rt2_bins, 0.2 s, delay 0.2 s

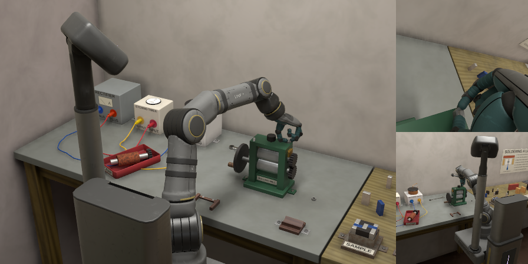R 552 -85 162, 0 0 -100, 58 -81 0, 2, tips 12 29 91, 16 49 93, 5 38 53. Base. Camera -874 -621 961, 76 46 -45, 51 -86 -1

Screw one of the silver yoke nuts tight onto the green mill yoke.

0 128 128 128 126 128 90 255 128 128 128 128 128 128 128 128 128 128 128 128
